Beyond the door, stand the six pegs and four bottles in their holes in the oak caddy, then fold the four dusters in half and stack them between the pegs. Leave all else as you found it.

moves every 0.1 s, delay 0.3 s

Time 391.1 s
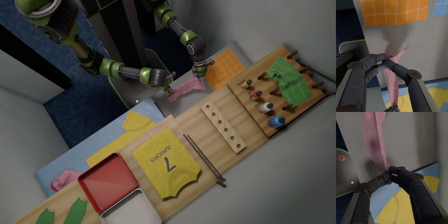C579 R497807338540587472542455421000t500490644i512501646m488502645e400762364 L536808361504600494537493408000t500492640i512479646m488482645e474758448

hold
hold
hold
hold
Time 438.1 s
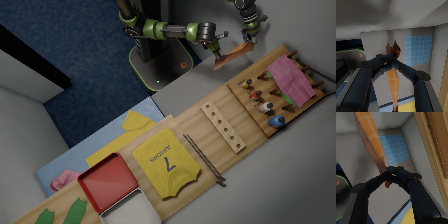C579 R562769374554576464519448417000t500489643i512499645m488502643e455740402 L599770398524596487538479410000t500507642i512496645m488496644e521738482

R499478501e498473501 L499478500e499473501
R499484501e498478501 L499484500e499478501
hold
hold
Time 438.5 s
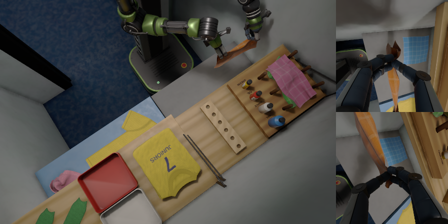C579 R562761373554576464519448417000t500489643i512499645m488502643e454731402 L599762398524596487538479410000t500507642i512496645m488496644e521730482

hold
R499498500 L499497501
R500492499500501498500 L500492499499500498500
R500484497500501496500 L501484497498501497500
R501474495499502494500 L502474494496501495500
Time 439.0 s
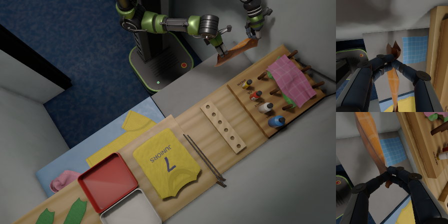C579 R562759373554576464519448417000t500489643i512499645m488502643e454728402 L599760398524596488538479410000t500507642i512496645m488496644e521726482

R502465493499502493500 L503464492495501493500
R503460492499503492500 L504459491494501492500
R504458491499503491500 L504457490494501492500
R505459490500504491500 L506458489495502493500
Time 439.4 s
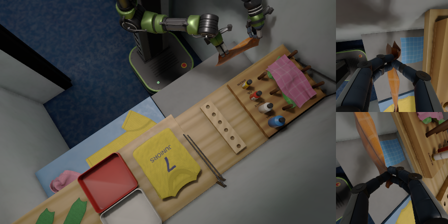C579 R562754372557574463515447417000t500489643i512499645m488502643e454728402 L600755396527595485537475410000t500507641i512496645m488496644e521726482

R506460490501505492500 L507459486497502494500
R507462490502507493500 L511461484500502496500
R508464491504509493500 L513463481503502498500
R509465490505510493500 L515464479505502500500
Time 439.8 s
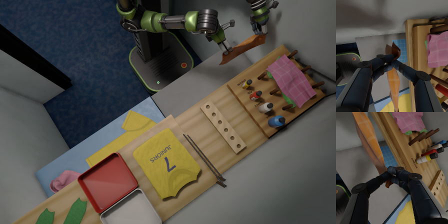C579 R564740369562568461507445417000t500489643i512499645m488502643e456727401 L602741393535591479533467412000t500507641i512496645m488495644e524727480

R510465490506511493500 L515465478506502500500
R510465490506511494500 L516465477506502500500
R510466491507510494500 L516465478506502500500
R510467492507510494500 L516466478506503501500
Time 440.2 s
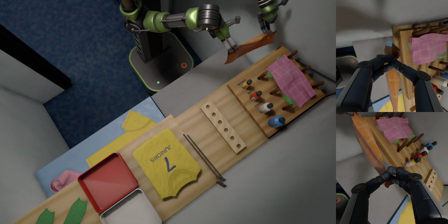C579 R567729366563565458495449414000t500489643i512499645m488502643e461726399 L607729386536591481530469410000t500507641i512496645m488495644e535728467

R510469492508510494500 L515468478505503501500
R511475493510509495500 L514474478505505500500
R511480494512508496500 L514480479503506500500
R511488496514507498500 L513487480502508500500
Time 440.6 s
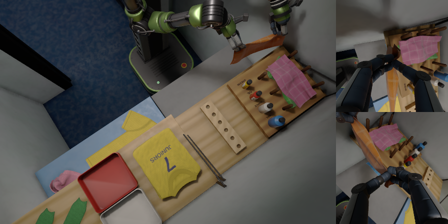C579 R571718362562564455481457412000t500489643i512499645m488502643e468725396 L613718379535593486528475407000t500507641i512496645m488495644e547726452

R511492497515506499500 L513492481501509500500
R512495498516505500500 L512494481501510499500
R512496498517504500500 L512495480501511499500
R512496498517504500500 L512496480501511499500
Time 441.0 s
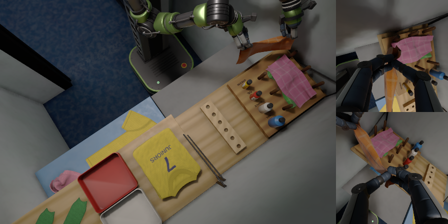C579 R575712360561568459471470409000t500489642i512499645m488502643e474722392 L618712372534593487521479405000t500507641i512496645m488495644e555723443

R511496498517505500500 L512496480501511500500
R511496498517505500500 L512496480500510500500
R511496498517505499500 L512496480500510500500
R512496498517505499500i500485492 L512496481500510499500
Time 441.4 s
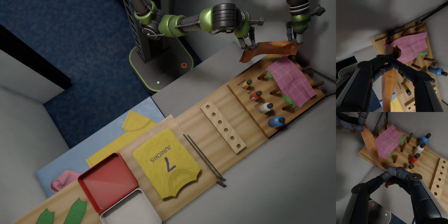C579 R580711360558575469467488407000t500489642i512499645m488502643e480720388 L622711365533593485509481402000t500507641i512496645m488495644e560720438

R511496498517505499500 L512496481501511499500
R512496498517505500500 L512496481501511499500
R511497498517505500500m500492496 L512495480501511499500
R512497497517505500500 L512496480501511499500
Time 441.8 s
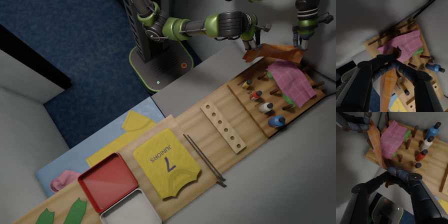C579 R584710359557580481461506408000t500489642i512499646m488502643e483717385 L627710358531593481498481402000t500507641i512496645m488495644e566717434

R511498497516505499500 L511496480501511499500
R513497497514505498500 L510497480501512498500
R513498497512506498500 L509497479501513497500
R514499497510507498500 L507498479501515496500
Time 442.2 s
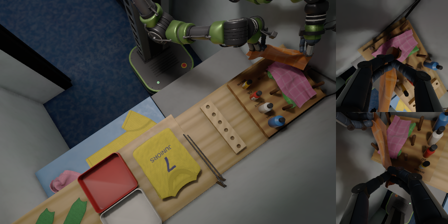C579 R588709359556583494456523413000t500489642i512499646m488502643e486715381 L631709351529593479485483403000t500507641i512496645m488495644e571712430

R515499496509507498500 L506498479501516495500
R515500496508507498500 L506499479501517495500
R515500496507507498500 L506500478501517495500
R515501496507508498500 L506500478501517494500
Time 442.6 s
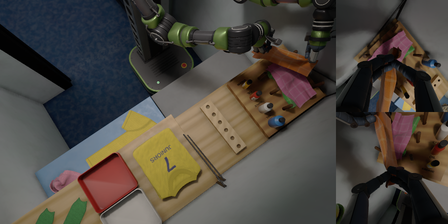C579 R593709358557582501450536421000t500489642i512499646m488502643e488713380 L635709344529593476470485406000t500507641i512496645m488495644e575708425

R515500496507508498500 L505500478502517494500
R515500496507508497500 L505499478502517494500
R515500496506507497500 L505499478502517495500t500488494
R515500496506507498500 L505499478501517495500
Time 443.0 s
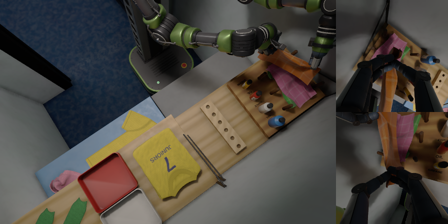C579 R599709356558581504445543429000t500489642i512499646m488502643e490712379 L637709337530591472452489413000t500507641i512496645m488495644e578703421

R515501495506507498500 L504500477501517494500m500511495
R515501493506507498500 L502501476501517494500
R514501490506507498500 L500501474501516494500
R513501488505507498500 L497500472501516494500
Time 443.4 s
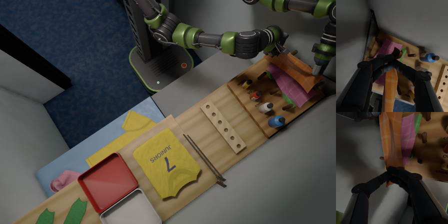C579 R605710355561579505440549437000t500489642i512499646m488502643e492711379 L640709329529590469435495424000t500507641i512496645m488495644e582697417

R511502486505507498500 L495501471502516494500
R509502487504506498500 L494501474502514495500
R506501490 L495501480501511496500
R503500494502502499500 L496500488500507497500
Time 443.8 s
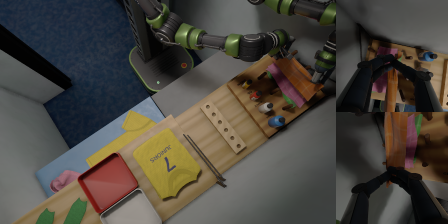C579 R610710351562578505436554445000t500489642i512499646m488502643e494709378 L640710320529589465422500437000t500507641i512496645m488496644e584691411

hold
R499499500
hold
hold
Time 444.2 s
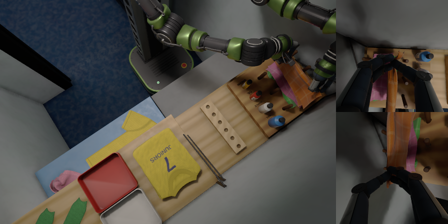C579 R613711348563577505435557450000t500489642i512499646m488502643e495708376 L639710314528588462415505447000t500507641i512496645m488496644e585686408

hold
hold
hold
R497498501
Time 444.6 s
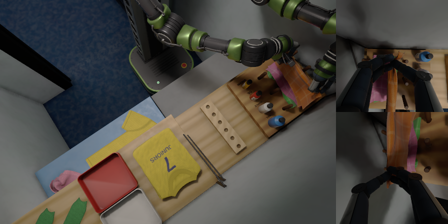C579 R613711348564577505435557450000t500489642i512499646m488502643e495708376 L639710314529588462415505448000t500507641i512496645m488496644e585686408

hold
hold
hold
hold
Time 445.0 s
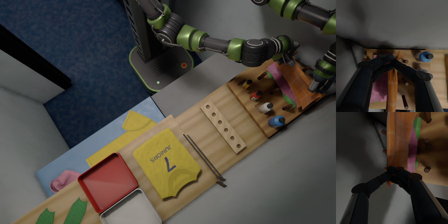C579 R613711348564577505435557450000t500489642i512499646m488502643e495708376 L639710314529588462415505448000t500507641i512496645m488496644e585686408

hold
hold
hold
hold
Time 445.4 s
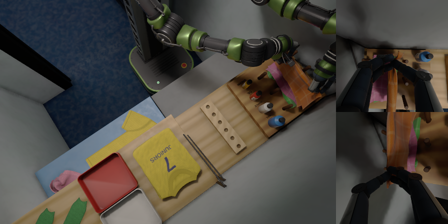C579 R613711348564577505435557450000t500489642i512499646m488502643e494708376 L639710314529588462415505448000t500507641i512496645m488496644e585686408

hold
R496500499 L497499500
R494501497 L496501499
R490502495 L494502498
R487502493499501500500 L493504497
R486503492 L491504496
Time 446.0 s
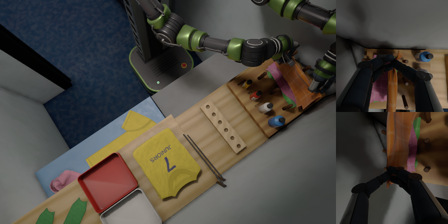C579 R612711348564577505435557450000t500489642i512499646m488502643e494709376 L639710314529588462415505448000t500507641i512496645m488496644e585686408

R485503492 L491505496500500500500
R485503492 L491505496
R486503492 L491505496
R488505493 L492506497
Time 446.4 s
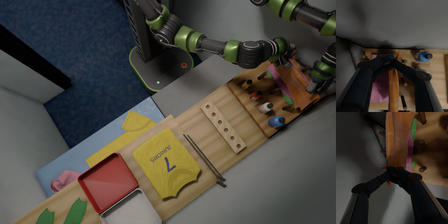C579 R609712345564577504434557450000t500489642i512499646m488502643e492710376 L637712312528588462415505448000t500507641i512496645m488496644e584687407

R491506495 L494508498
R494509498 L497511499500500500500
R497511500 L498513500
R500513502 L499515501
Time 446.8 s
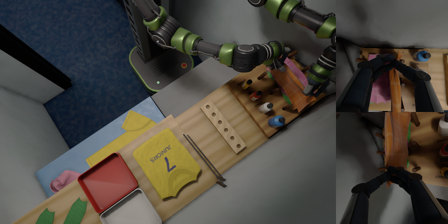C579 R605714343564577504434557450000t500489642i512499646m488502643e489711376 L635714311528588462415505448000t500507641i512496645m488496644e582688407

R501513503 L500515503501500500500
R503512504 L502514504
R505511505500500500500 L504511504501500499500
R507510507 L505510505501500498500
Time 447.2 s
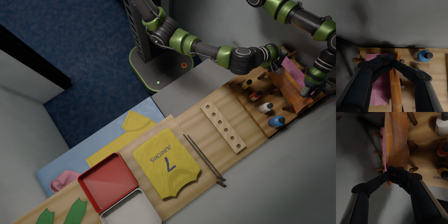C579 R605718342564577504434557450000t500489642i512499646m488502643e488712376 L635719311528588462415505448000t500507641i512496645m488496644e582689408

R508510508500500501500 L506509506502500498500
R509509508 L506509506502500498500
R509509508 L507509506502499498500
R509509507 L507509506502499498500
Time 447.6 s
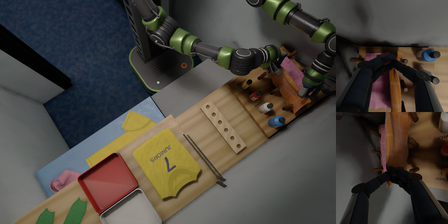C579 R607722344563577504434557451000t500489642i512499646m488502643e489712377 L637723312529589464415507448000t500507641i512496645m488496644e582690408

R508509507501501500500 L507509507502500498500
R508509508 L506508507502500497500
R508509508 L506508507
R509509508 L507509507502500497500
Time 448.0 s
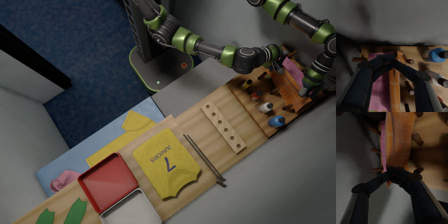C579 R610725346563578504434556451000t500489642i512499646m488502643e490711378 L639727314531589466415510447000t500507641i512496645m488496644e583690409

R509509508 L507508507502500498500
R509509508500500500500 L507508506502500498500
R509508508 L507508506502499498500
R509509508 L507508506502499498500
